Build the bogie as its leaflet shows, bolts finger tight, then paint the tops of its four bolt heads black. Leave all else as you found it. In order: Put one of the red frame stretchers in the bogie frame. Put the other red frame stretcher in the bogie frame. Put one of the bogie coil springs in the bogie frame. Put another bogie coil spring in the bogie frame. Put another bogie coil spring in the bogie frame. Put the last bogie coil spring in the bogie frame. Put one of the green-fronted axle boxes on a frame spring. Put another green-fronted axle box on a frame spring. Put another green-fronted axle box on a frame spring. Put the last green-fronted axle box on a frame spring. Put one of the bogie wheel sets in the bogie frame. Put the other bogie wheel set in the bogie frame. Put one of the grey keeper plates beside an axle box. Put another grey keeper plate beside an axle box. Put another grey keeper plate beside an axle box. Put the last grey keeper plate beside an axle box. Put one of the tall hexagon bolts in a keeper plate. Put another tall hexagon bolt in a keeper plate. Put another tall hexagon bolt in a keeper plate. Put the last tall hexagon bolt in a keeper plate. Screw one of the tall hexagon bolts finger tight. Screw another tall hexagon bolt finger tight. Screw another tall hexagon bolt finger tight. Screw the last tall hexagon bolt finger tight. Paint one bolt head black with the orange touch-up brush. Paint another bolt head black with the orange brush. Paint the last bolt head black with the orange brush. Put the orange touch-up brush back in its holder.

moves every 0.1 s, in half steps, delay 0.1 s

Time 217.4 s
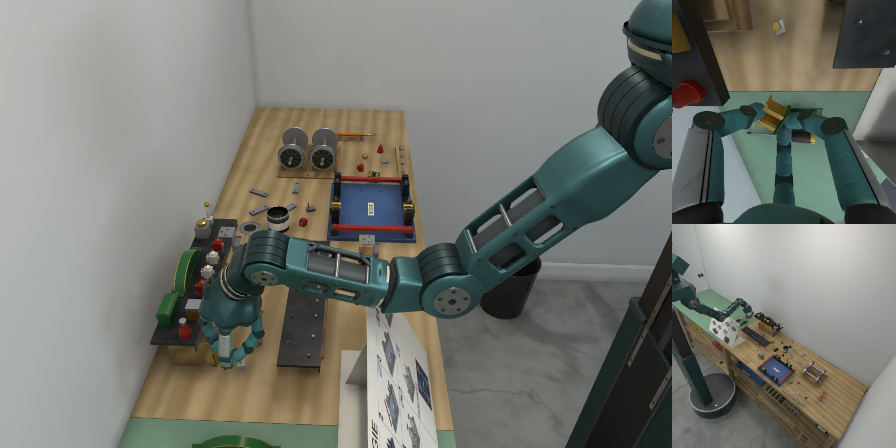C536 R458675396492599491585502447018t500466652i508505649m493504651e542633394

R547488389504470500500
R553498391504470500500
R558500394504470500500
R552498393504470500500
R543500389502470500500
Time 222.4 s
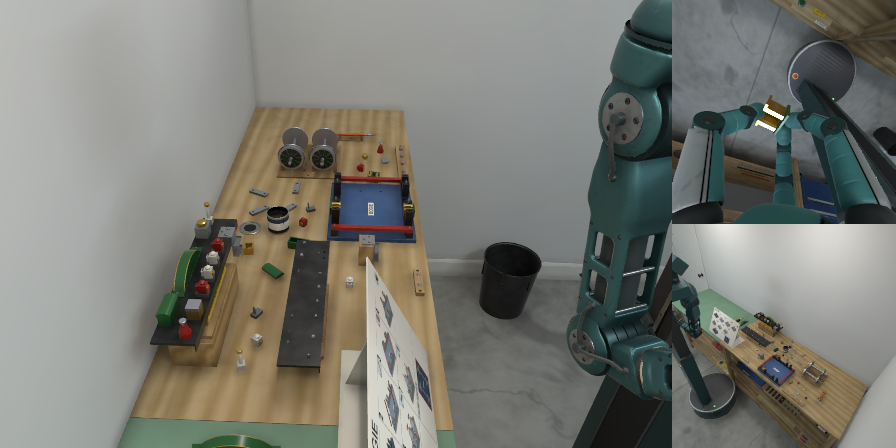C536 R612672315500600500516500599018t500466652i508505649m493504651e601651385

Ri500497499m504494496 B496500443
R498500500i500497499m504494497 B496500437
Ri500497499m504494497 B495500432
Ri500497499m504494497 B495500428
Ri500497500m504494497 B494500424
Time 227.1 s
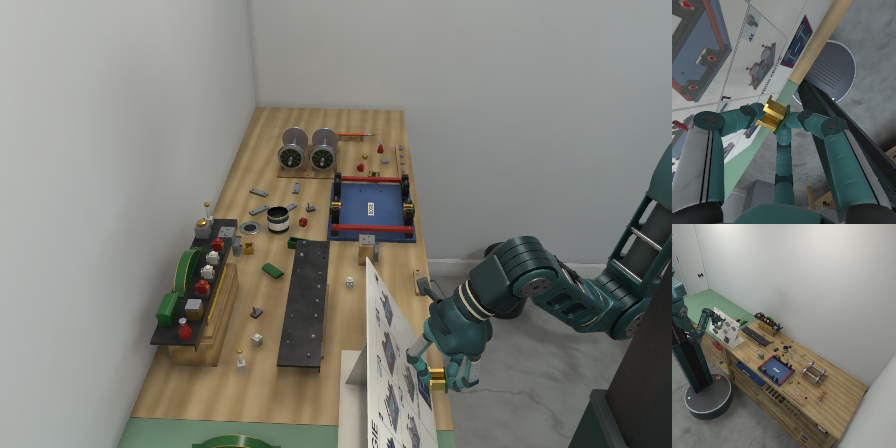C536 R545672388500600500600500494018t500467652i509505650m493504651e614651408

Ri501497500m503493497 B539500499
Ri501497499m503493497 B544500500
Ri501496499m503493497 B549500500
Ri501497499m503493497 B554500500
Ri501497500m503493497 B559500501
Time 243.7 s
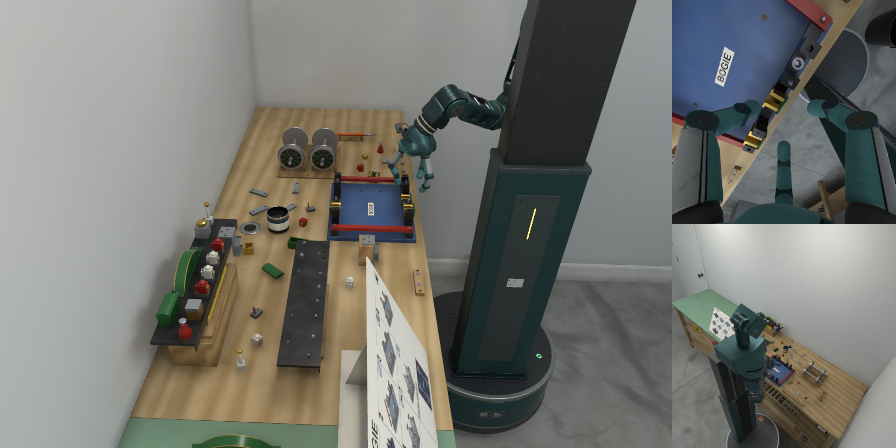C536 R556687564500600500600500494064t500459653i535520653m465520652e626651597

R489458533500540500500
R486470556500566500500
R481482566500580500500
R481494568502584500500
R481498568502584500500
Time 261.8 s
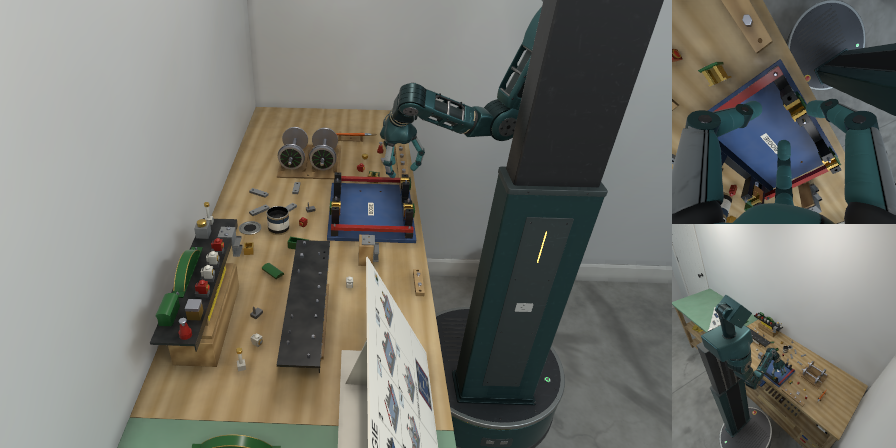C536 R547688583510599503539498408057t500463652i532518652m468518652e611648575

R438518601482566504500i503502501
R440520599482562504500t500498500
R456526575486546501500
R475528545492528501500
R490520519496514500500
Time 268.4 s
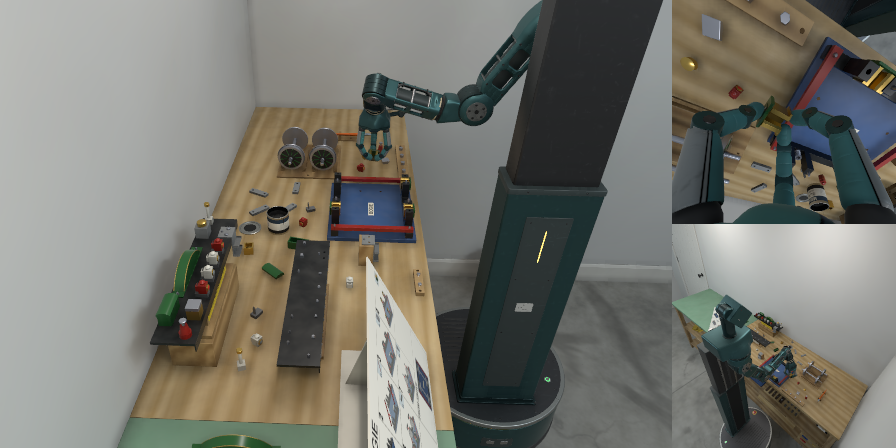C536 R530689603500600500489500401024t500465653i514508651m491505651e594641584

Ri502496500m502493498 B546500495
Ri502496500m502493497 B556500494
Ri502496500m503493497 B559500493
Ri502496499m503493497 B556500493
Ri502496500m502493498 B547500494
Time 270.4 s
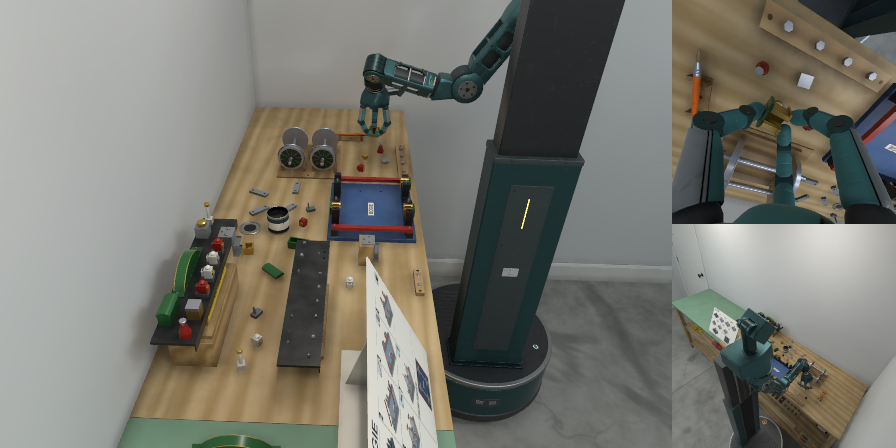C536 R533688642500600500488500401024t500465653i514508650m491505651e596641620

R471474431503442496500i501496500m503493497
R459488407503420494500i501496500m502493498
R454496395501410492500i501496500m502493498
R453498393499408490500i501496499m503493497
R455500393499408490500i501496499m503493497
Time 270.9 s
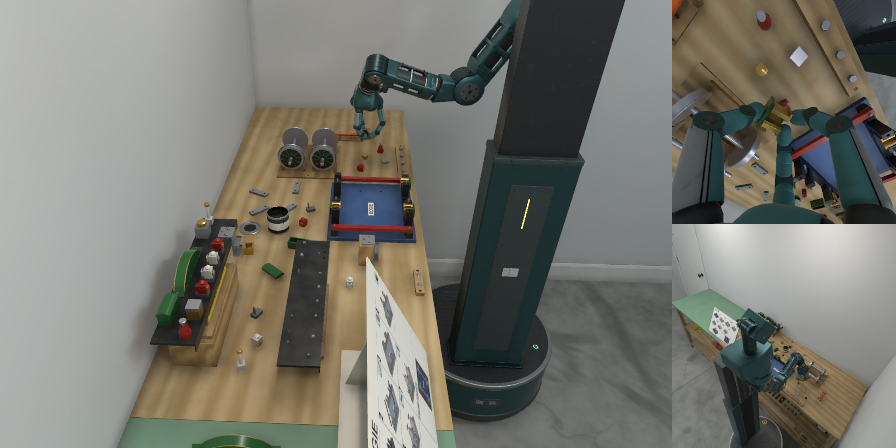C536 R526684625504600503539501408024t500465653i514508651m491505651e595640613

R453500393497408490500i502496500m503493497
R453500391497408490500i502496500m503493497
R451498390494408489500i502496500m502493498
R451498388494410489500i501496499m502493497
R454502399492420489500i501496499m502493497
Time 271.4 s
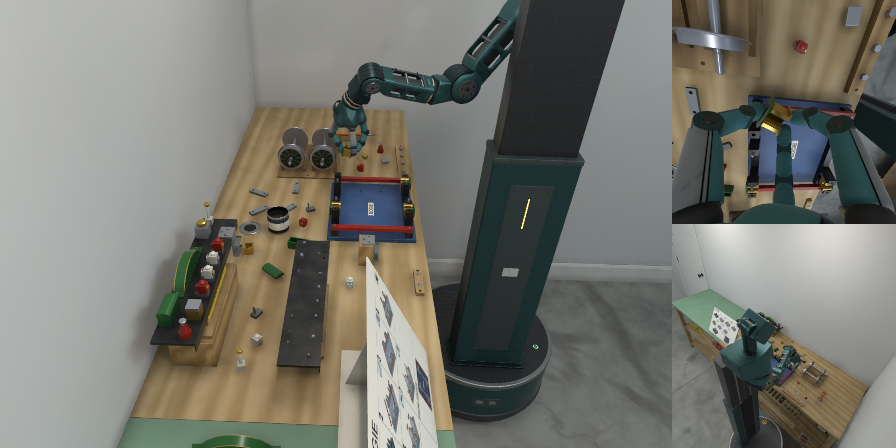C536 R513684595512599508596491473024t500465653i514508651m491505651e585631602

R471514431493446493500i501496500m503493497
R485520466496472497500i502496500m502493497
R496514488i502496500m502493498
R500502498498498500500i501496500m502493498
Ri501496500m502493498
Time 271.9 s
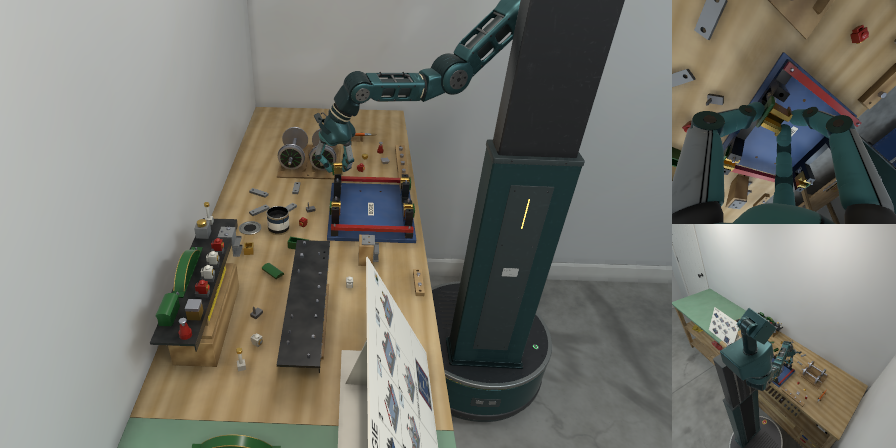C536 R507687582514599509599486507024t500465653i514508651m491505651e579625598

Ri501496500m503493498
Ri501496499m503493497
Ri501496499m503493497
R500500502i502496499m503493497
R500500502i502496500m502493498
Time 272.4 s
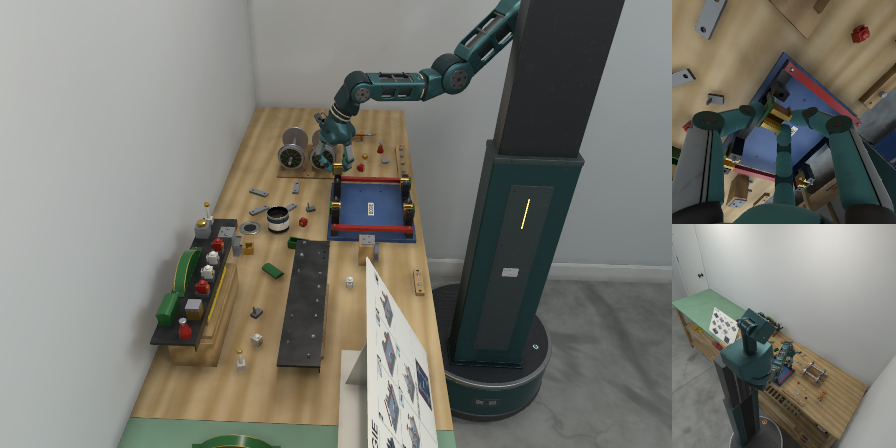C536 R507687582514599509599486507024t500465653i514508650m491505651e580626598

R500500502i502496500m502493497
Ri501496500m502493497
Ri501496500m503493497
Ri501496500m502493498
R502504500501502504500i501496500m502493498
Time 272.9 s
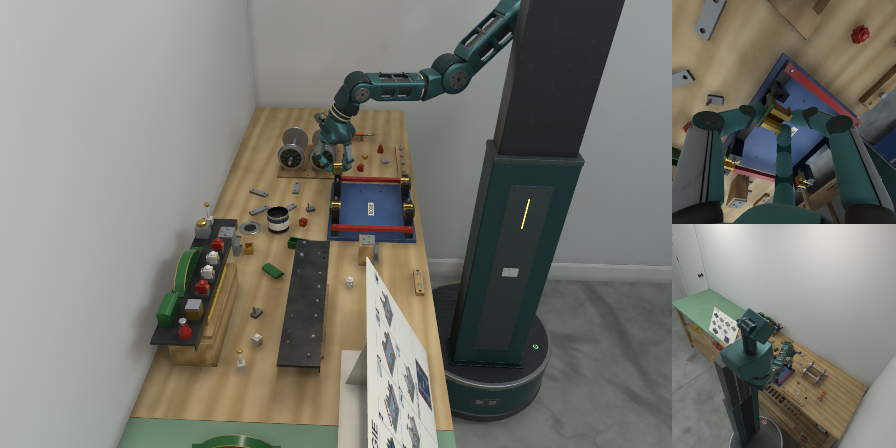C536 R507687582514599509599486507024t500465653i514508651m491505651e580626598

R502510498501504508500i501496499m503493497
R504514497501504510500i501496499m503493497
R504514497501504510500i502496499m503493497
R502510500501504508500i502496500m502493498
Ri502496500m502493498
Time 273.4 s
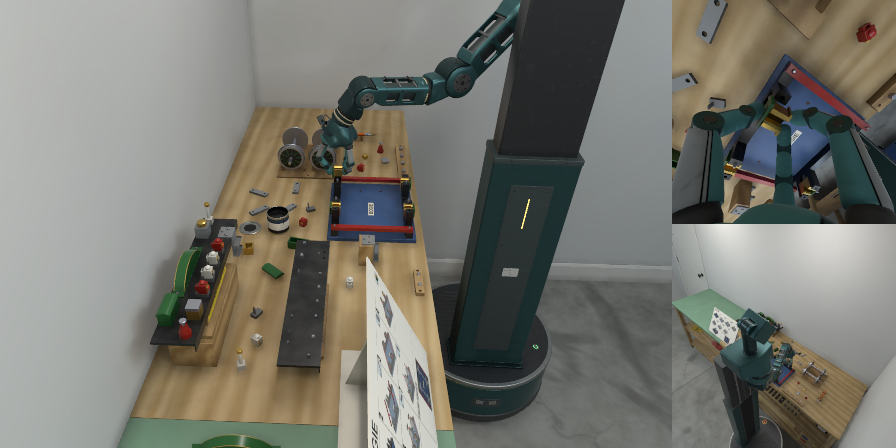C536 R507690582508599509600491504024t500465653i514508650m491505651e583629598

Ri501496500m503493497
Ri501496500m503493497
Ri501496500m503493497
R502502500i501496500m503493498
R502506500i501496499m502493497
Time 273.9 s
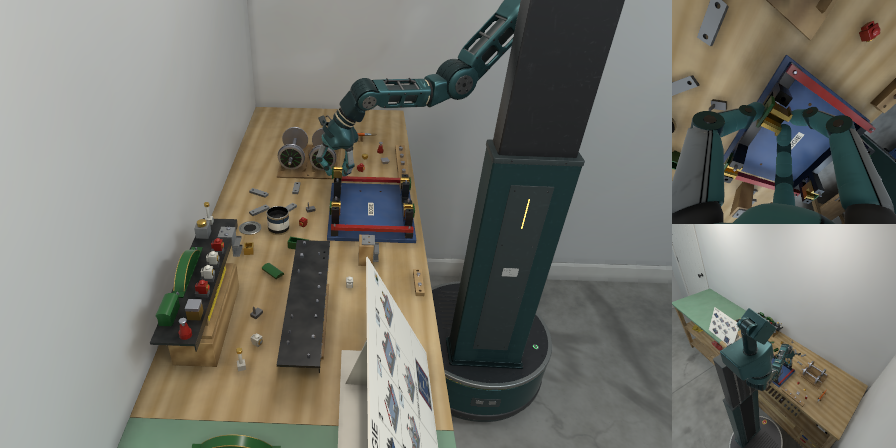C536 R507691582507599509600493503024t500465653i514508651m491505651e584629598

R502508500502500498500i501496499m503493497
R500506500i502496499m503493497
R500504500i502496500m502493498
Ri502496500m502493497
Ri502496500m503493497
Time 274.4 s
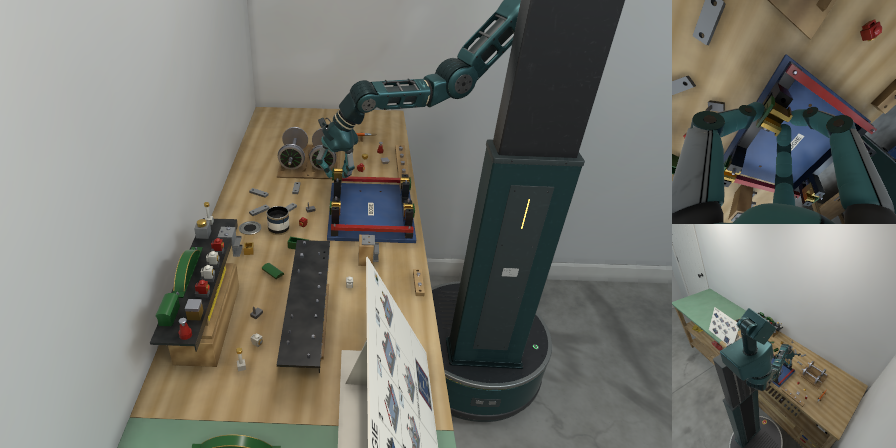C536 R507692582508599510600492503024t500465653i514508650m491505651e583629598

Ri501496500m503493498
Ri501496500m502493498
Ri501496500m503493498
Ri501496500m503493497
Ri501496500m503493497
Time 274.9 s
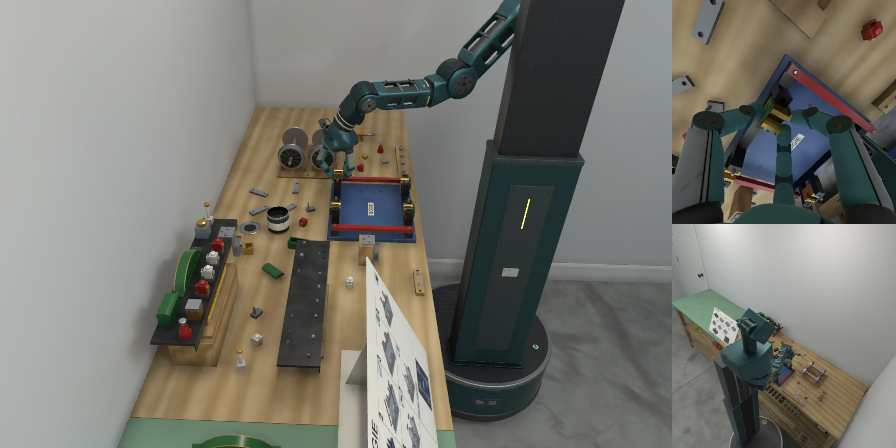C536 R507692582508599510600492503024t500465653i514508651m491505651e583629598

R498504502498500502500i501496500m503493497
R498512502i501496499m503493497
R500518502i501496499m503493497
R500520502i501496499m503493497
R500518502i502496499m503493497
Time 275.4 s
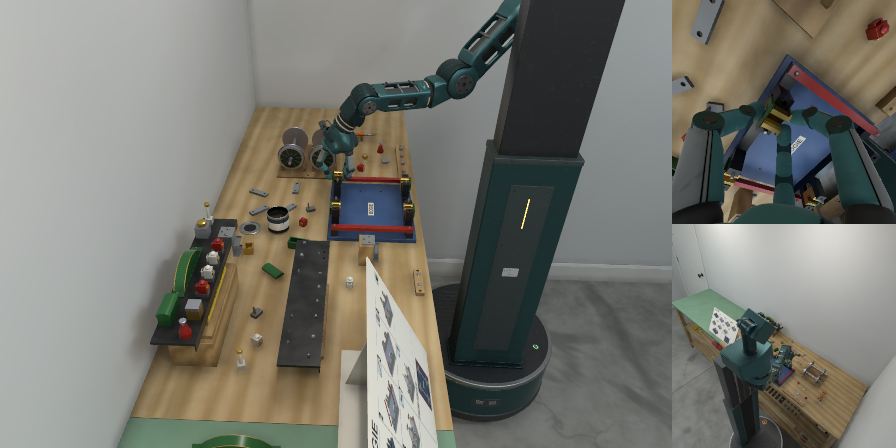C536 R507694582507599509600493503024t500465653i514508651m491505651e583629598

R500514502i502496499m502493497
R500510502i502496500m502493498
Ri501496500m503493497
Ri501496500m503493497
Ri501496500m503493497
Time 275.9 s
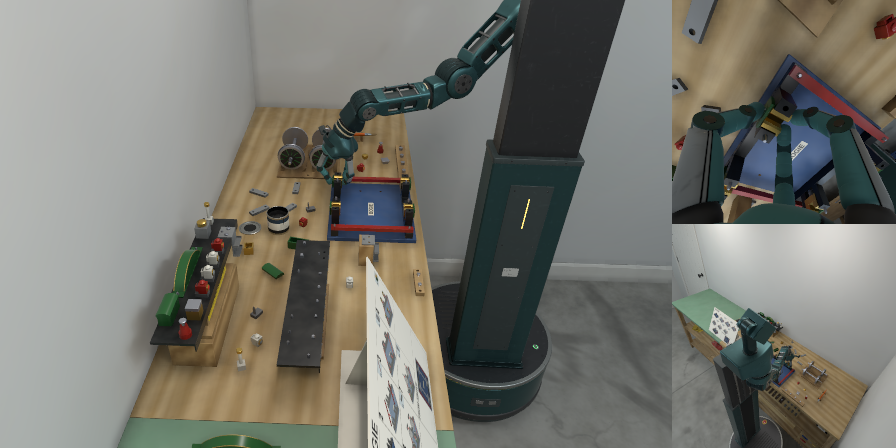C536 R507698582507599509600493503025t500465653i514508651m491505651e583629598

Ri501496500m503493498
Rt500506498i501498500m502496499
Rt500501500m500499500
Rt500499500i501500500m499500500
Rt500499500i502501500m499501500
Rt500498500i503501500m498501500
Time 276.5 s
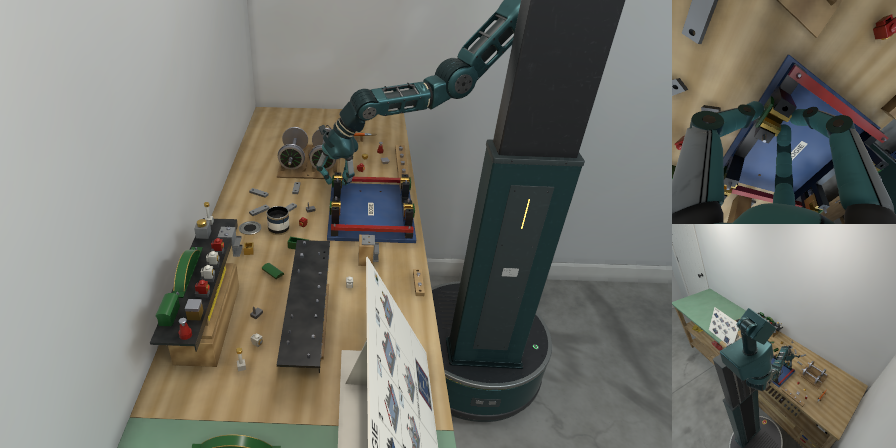C536 R507698582507599509600493503027t500463653i515509651m490506652e583629598

Rt500498500i503502500m498501500
Rt500493500i510506501m489506500
Rt500490499i516509501m478513499
Rt500494499i514508501m479512500
Rt500499500i509505501m486508501
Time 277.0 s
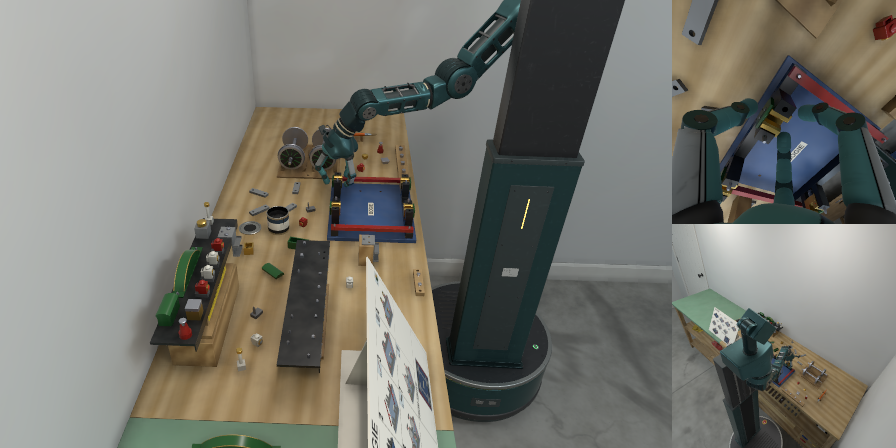C536 R507698582507599509600493503058t500454652i529517652m472516651e583629598

R500496500t500503500
R500488500t500504500i502501500
R500472500t500504500
R502446500t500504500
R502436500
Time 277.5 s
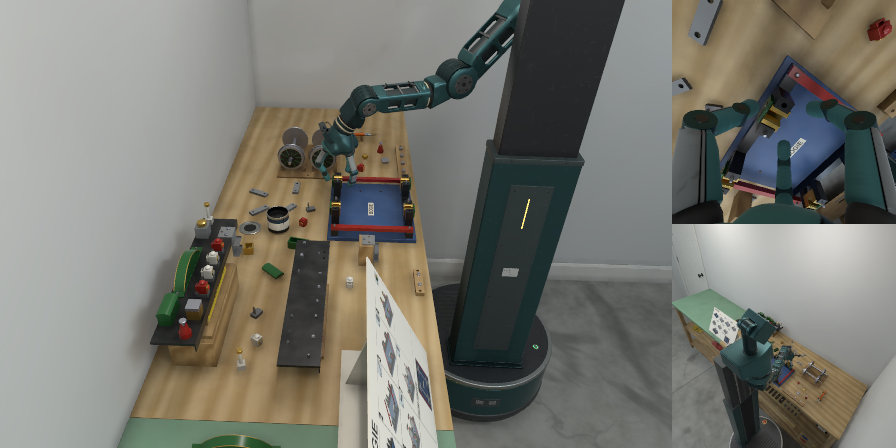C536 R507692582507599509600493503062t500459652i533519652m466520652e584629598

R500456500
R500486500
hold
hold
R500472500491500505500t500504500i497498500m504498500
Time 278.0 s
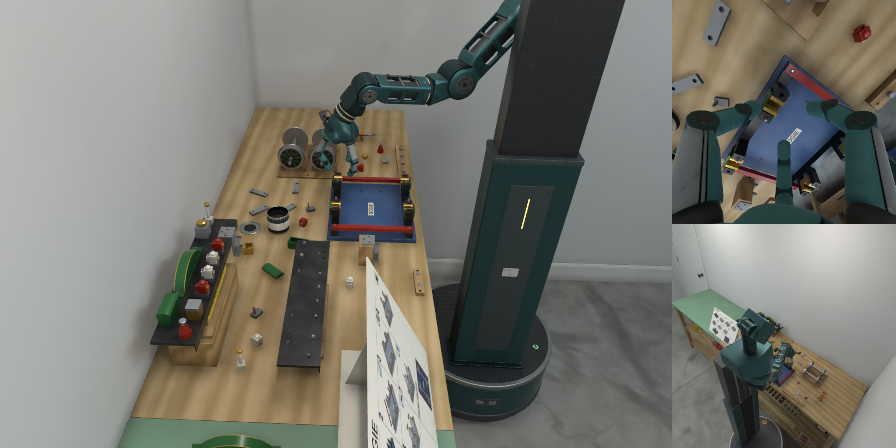C536 R507687582507599509600493503061t500461652i533519652m466520652e584629598

R502446502482500513500t500510500i492495500m509495500
R503454504483498512500t500512500i490494500m510494500
Rt500502499i497498499m503498499
R500498500t500505499i493496498m508496498
Rt500503500i497499500m503499500
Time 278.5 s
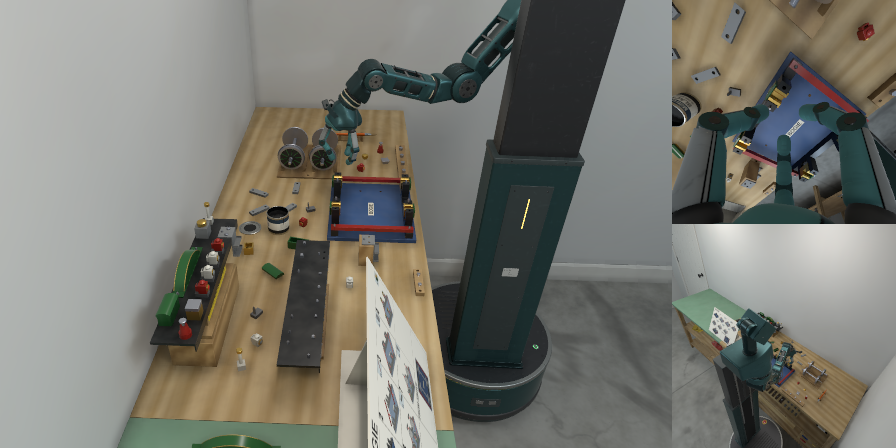C536 R507679582500600500600500504042t500470652i525514651m475514652e587633601

Rt500503500i497498500m503498500
Rt500500501i501501501m499500501
Rt500501500i499500500m501499500 B496500500
Rt500504499i495497499m506497498 B485500500
Rt500501500i499500500m501499500 B472500500
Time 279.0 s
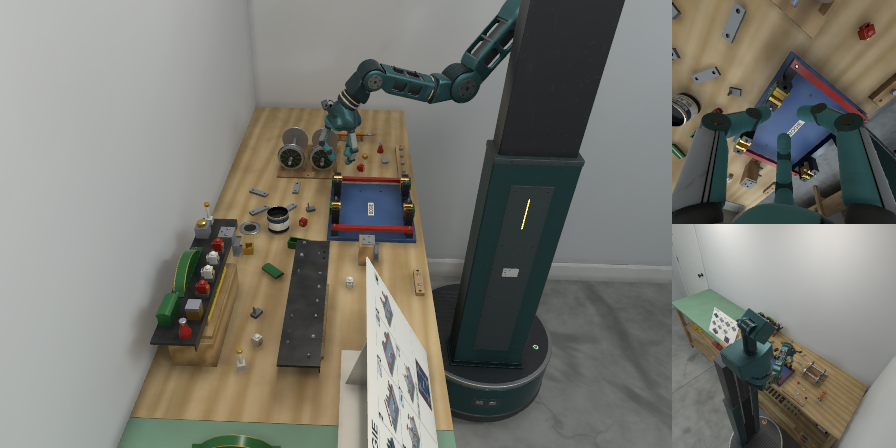C536 R507679582500600500600500504035t500474652i523513652m478513652e587633601

Ri501501501m498501501 B467500500
Rt500498501 B474500501
hold
B498500505
B503500511
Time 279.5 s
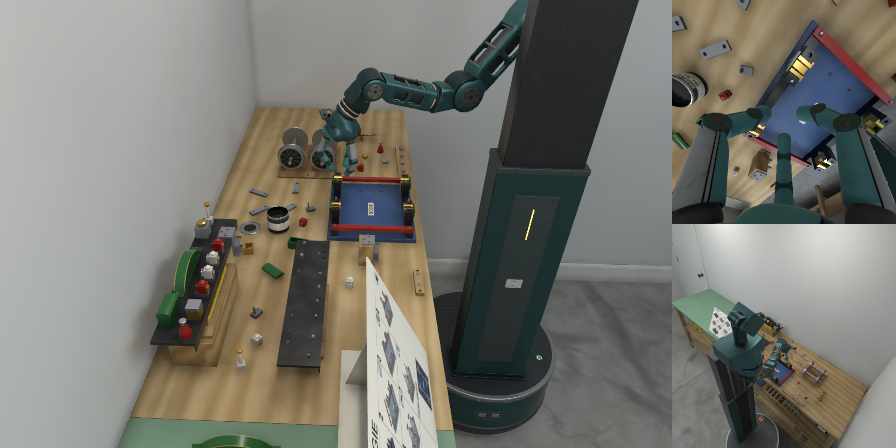C536 R506679567500600501600500505035t500474652i522513652m478513653e586633589

B503500519
B503500527
B502500534
R501500486 B502500541
B503500547
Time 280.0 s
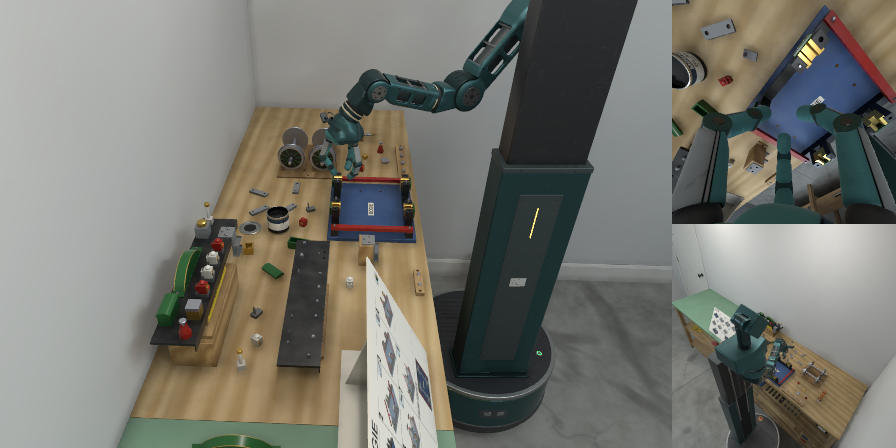C536 R509679557500600500599500515035t500474652i523513652m478513653e586633585

B504500553
B505500559
R500500502 B505500564
B505500569
B505500573
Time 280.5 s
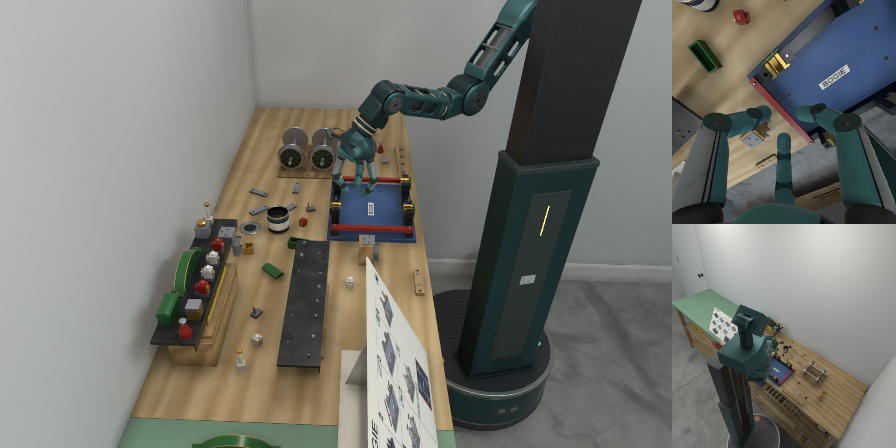C536 R517679534500600500594500535036t500474652i523513652m477513653e587633577

R501500496 B506500578
B506500581
B506500584
B506501586
B507501589
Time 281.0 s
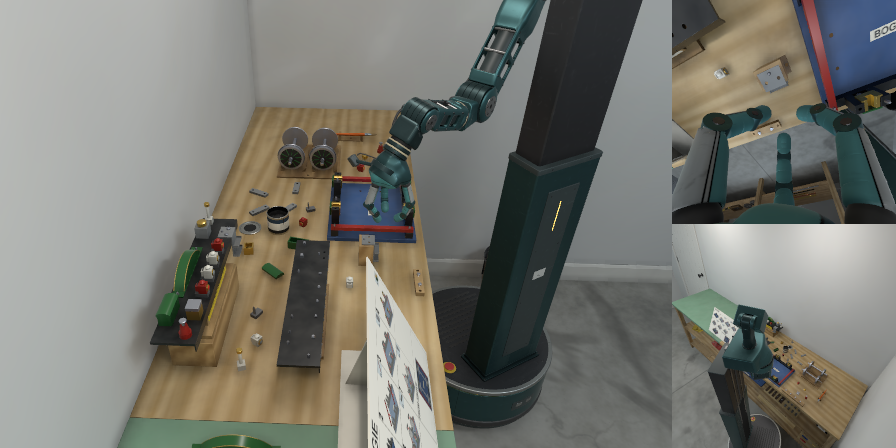C536 R537679505500600500580500560036t500474652i523513652m477513653e591633566

B507501590
B507501591
B507501590
B507501590
B506501589
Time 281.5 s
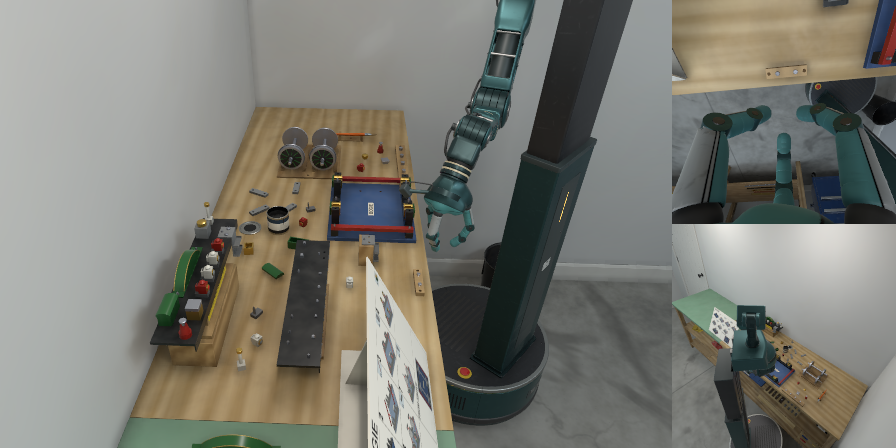C536 R567679481500600500557500582036t500474652i523513652m477513653e599633556

B506501587
B506501585
B506501581
B506501578
B506501574
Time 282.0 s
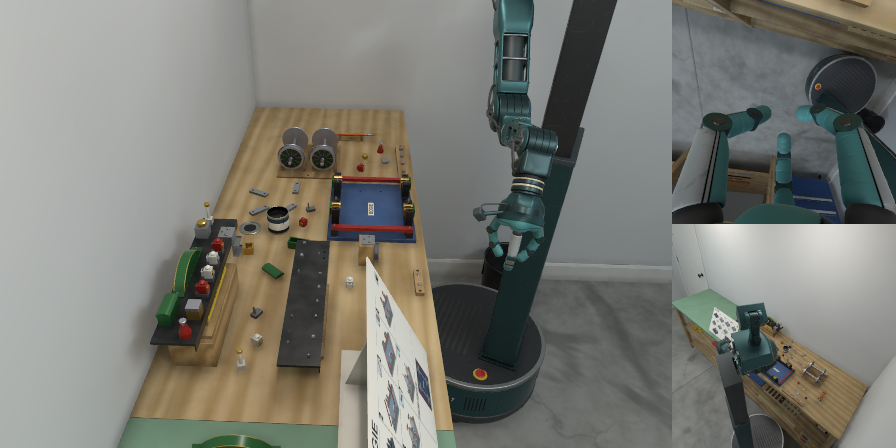C536 R600679468500600500530500595036t500474652i523513652m477513653e609633549

B505500570
B505500565
B504500559
R500500500 B504500553
R498500501 B503500547
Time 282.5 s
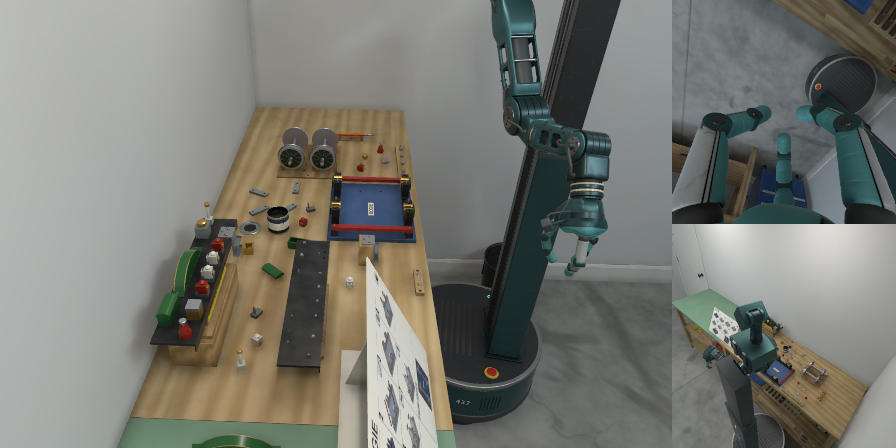C536 R625679465500600500510500600036t500474652i523513652m477513653e616633547

B503500541
B502500535
B502500528
R498500500 B502500521
B501500513
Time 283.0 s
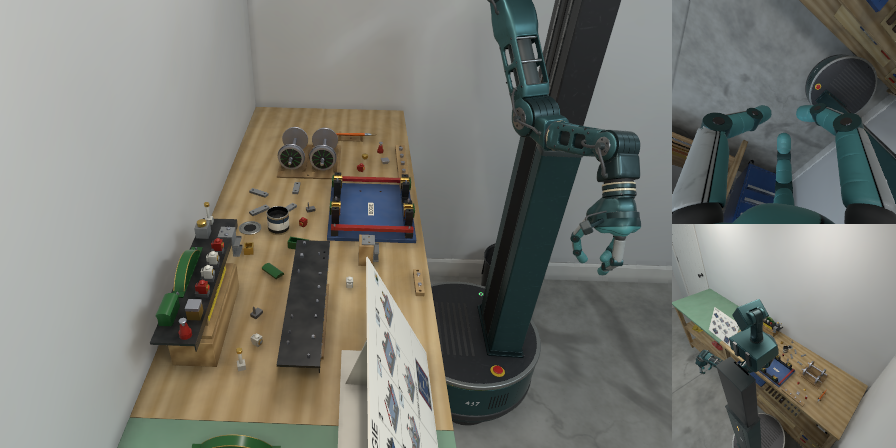C536 R641679466500600500496500600036t500474652i523513652m477513653e622633546

hold
hold
R500500500
hold
hold
E494500
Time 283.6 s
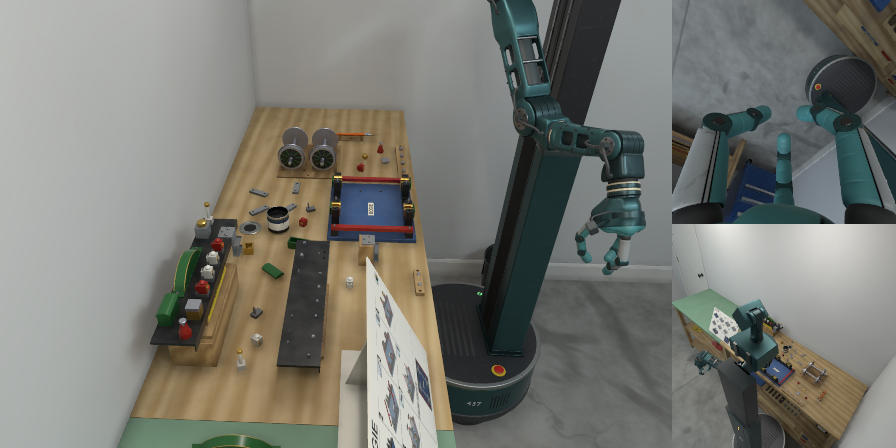C536 R642679466500600500495500600036t500474652i523513652m477513653e622633546

E477500
E448500
E415500
E384500
E359500
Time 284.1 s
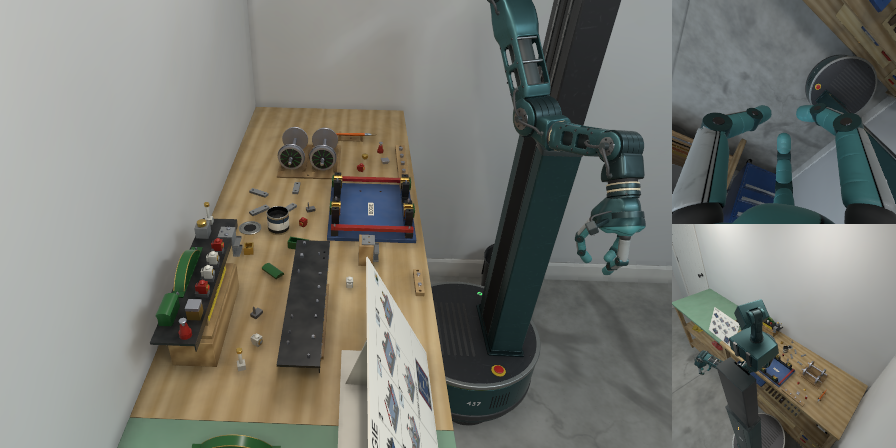C536 R642679466500600500495500600036t500474652i523513652m477513653e622633546

E342500
E336500
E339500
E353500
E376500
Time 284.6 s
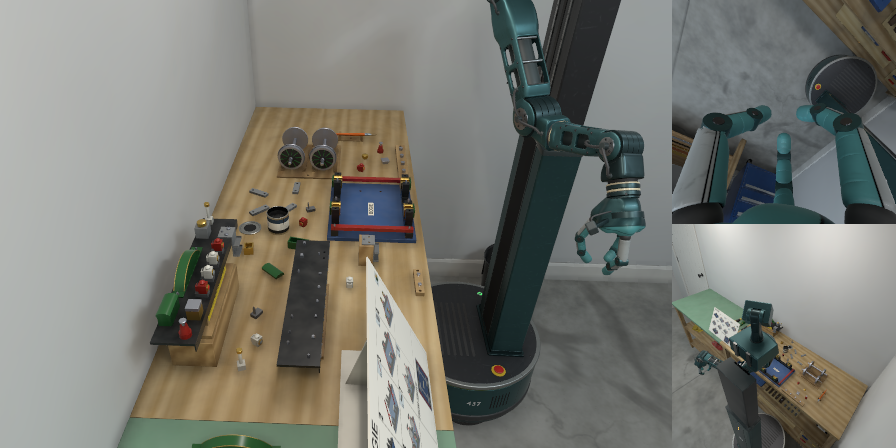C536 R642679466500600500495500600036t500474652i523513652m477513653e622633546

E407500
E442500
hold
hold
hold
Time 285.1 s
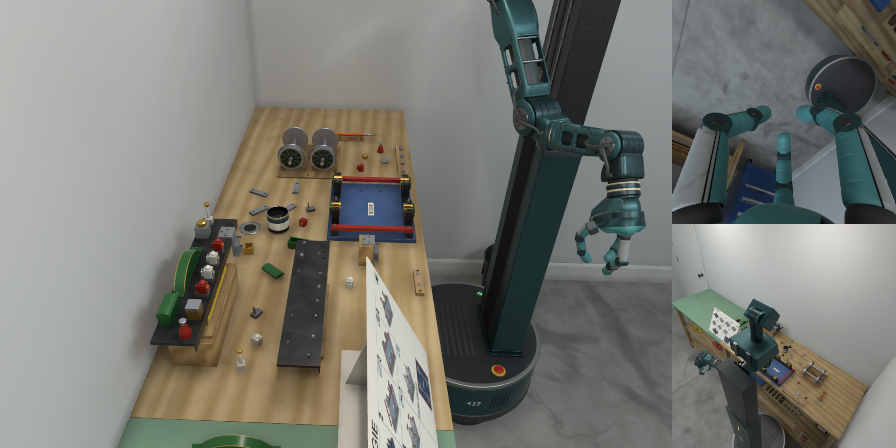C536 R642679466500600500495500600036t500474652i523513652m477513653e622633546

hold
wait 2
R478500496500508500500
R452500492500518500500
R414500489498530500500
R390500487498540500500
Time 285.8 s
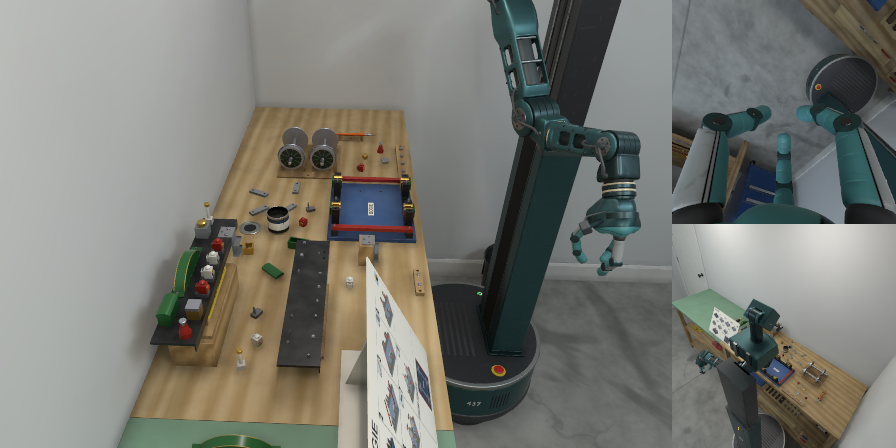C536 R636679465500600500503500600036t500474652i523513652m477513653e619634546

R374500491498546500500
R374500495498548500500
R374500503498546500500
R376500507500546500500
R376500515500546500500
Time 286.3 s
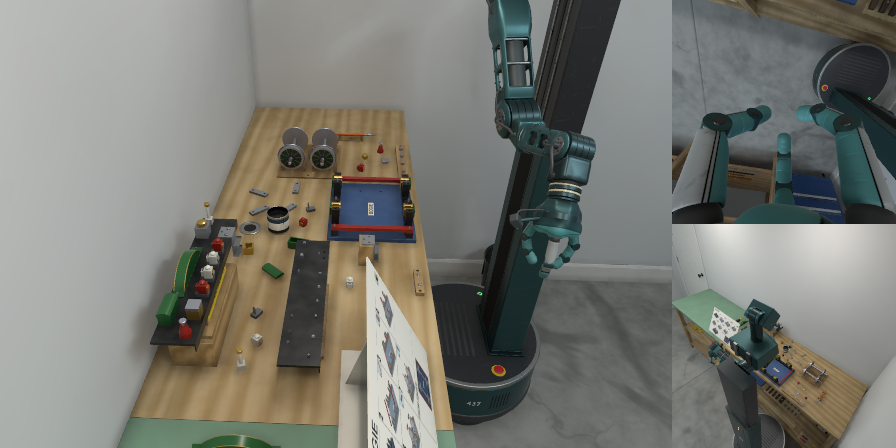C536 R604679464500600498542501591036t500474652i523513652m477513653e608635546

R376500519498548502500
R376500527498548502500
R378500531498546502500
R382500537498546500500
R384500543498548500500
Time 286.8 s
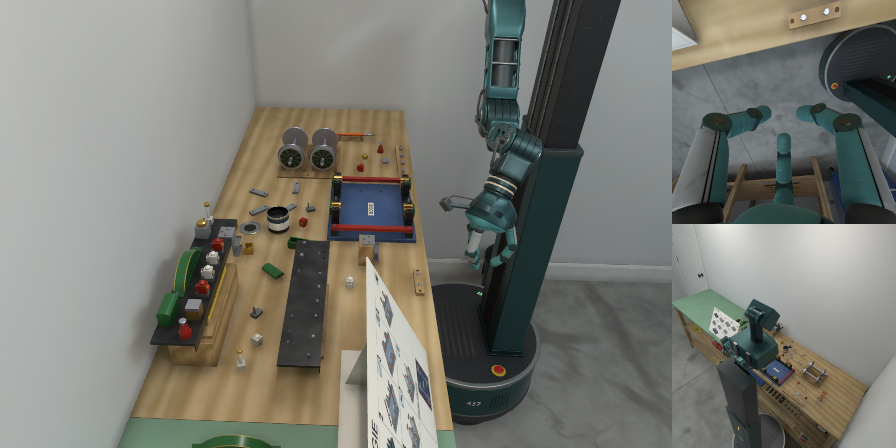C536 R576679469499600497573502569036t500474652i523513652m477513653e599635547

R384500551500548500500
R387500555500548502500
R391500559500546502500
R393500565498548502500
R397500571498548500500
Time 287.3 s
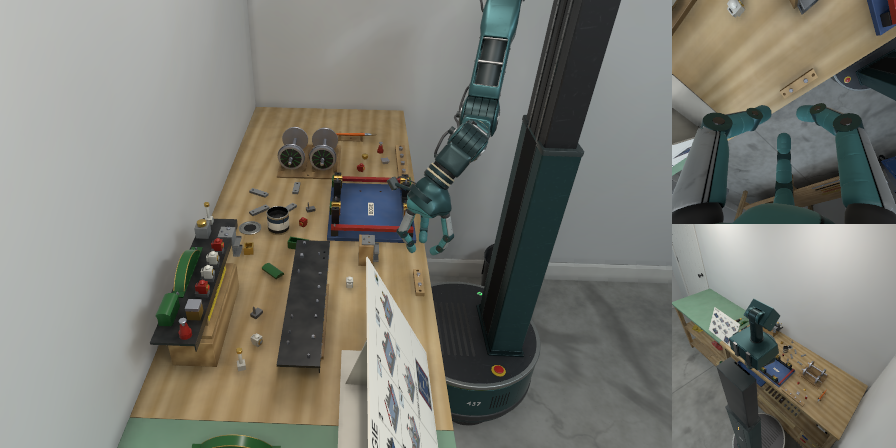C536 R544679484498600496596503529036t500474652i523513652m477513653e586636551

R401500577498548500500
R403500581500548500500
R409500585500548502500
R413500589500548502500
R419500593498548502500
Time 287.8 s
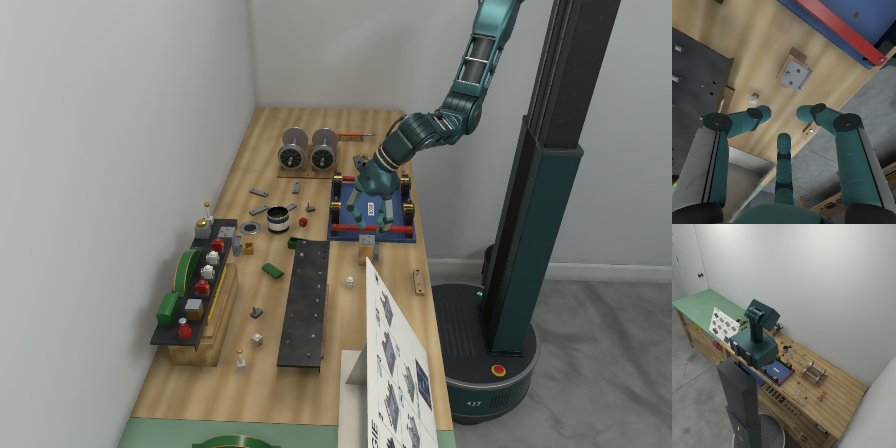C536 R519679504496600496599503486036t500474653i523513652m477513653e576636557

R423500599498548500500
R427500603498550500500
R431500607500550500500
R437498607500550502500
R445500611500550502500
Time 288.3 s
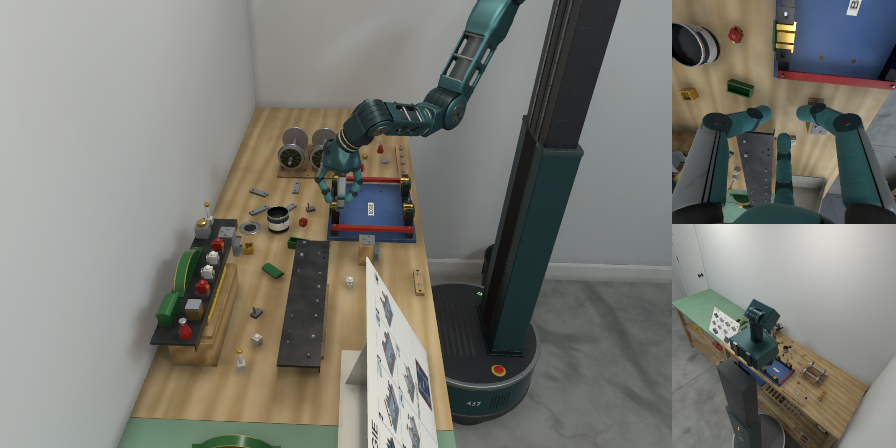C536 R502679528495600496586502449036t500474653i523513652m477513653e569636564

R451500616498550502500
R457500618498550500500
R461500620498548500500
R467500620500550502500
R475500624500550502500
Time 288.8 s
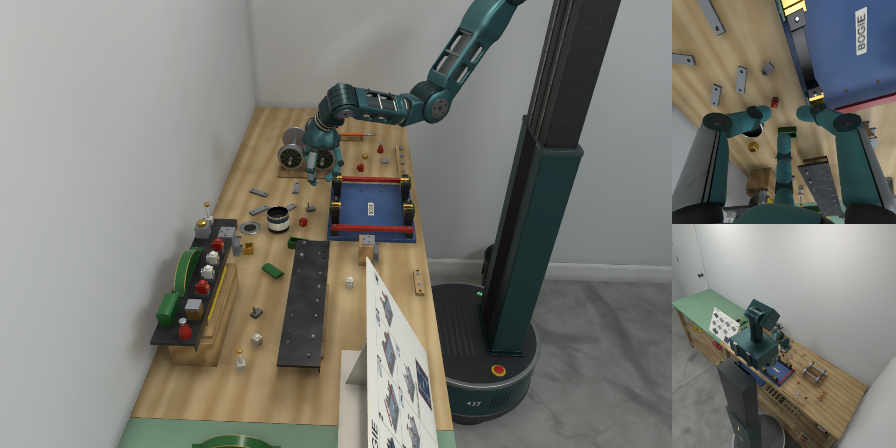C536 R489679560492600497552501415036t500474653i523513652m477513653e560635577

R481500622500550502500
R489500624498550500500
R495500624498552500500
R501498626498552502500
R507500624500550502500
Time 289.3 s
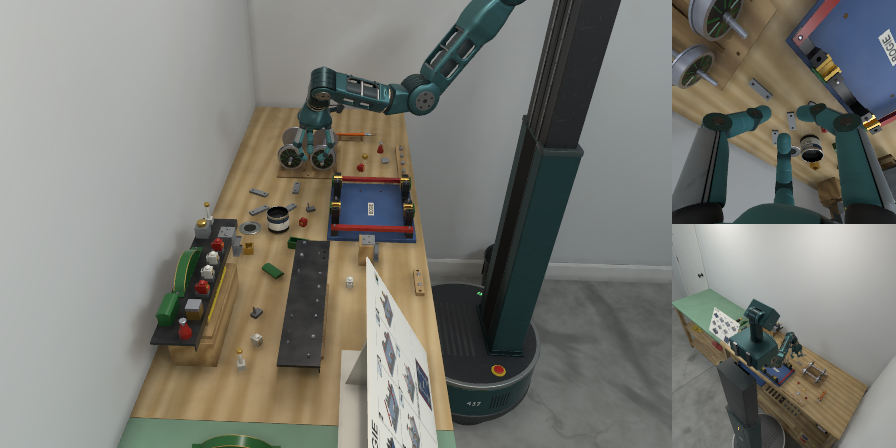C536 R485680592490600499509500400036t500474653i523513652m477513653e556635589

R513500624500550502500
R521500624500552502500
R527500622498552502500
R535504620498552502500
R537508612498548498500
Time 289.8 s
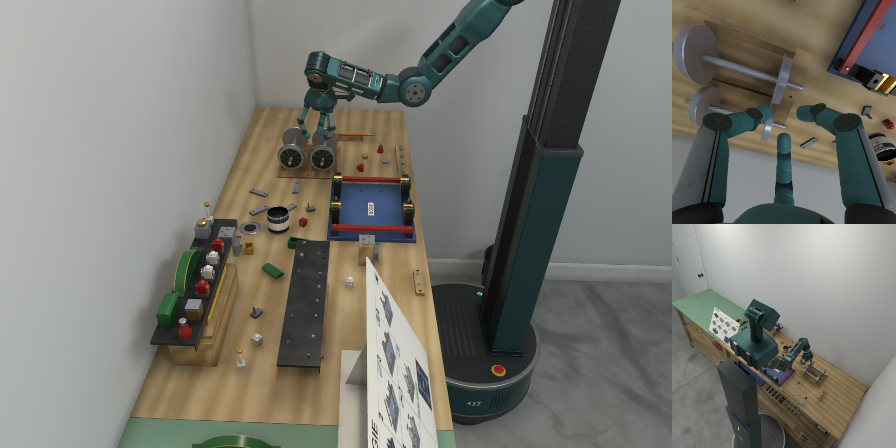C536 R489680621489599502469498405036t500474653i523513652m477513653e555635600

R525516578496534488500
R512522540494518478500
R502516512496506482500
R500506502498502492500
R500500498500500498500
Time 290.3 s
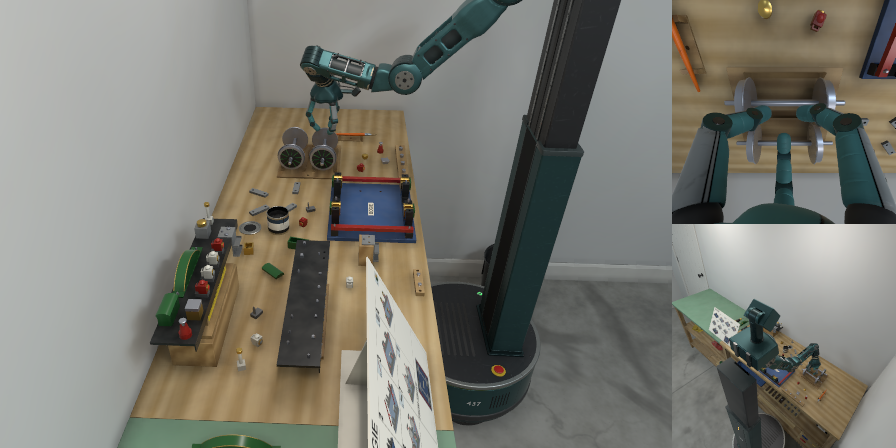C536 R495684638500600500445500416036t500474653i523513652m477513653e550630610

hold
hold
R500522500
R498544498
R498556498
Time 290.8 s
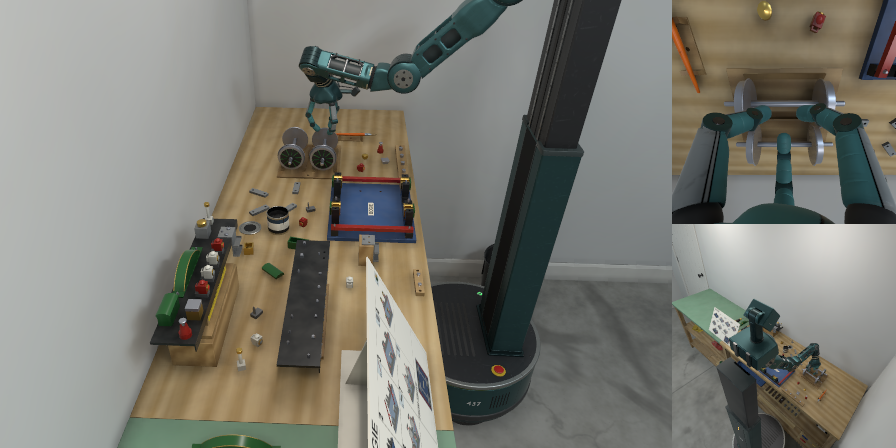C536 R495685638500600500445500416036t500474653i523513652m477513653e550630609

R498554498
R500544498
R500534500
R500528500
R500526500
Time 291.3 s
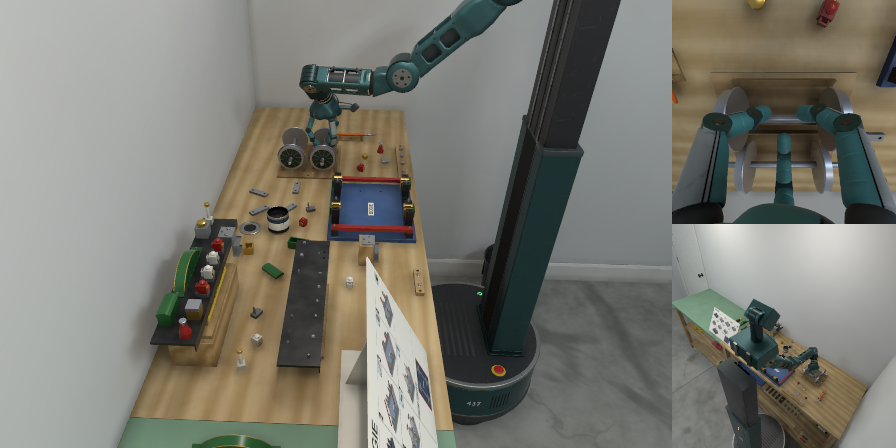C536 R495698638500600500446500416036t500474653i523513652m477513653e549629610

R500520500
R500514500
R500508500
hold
hold
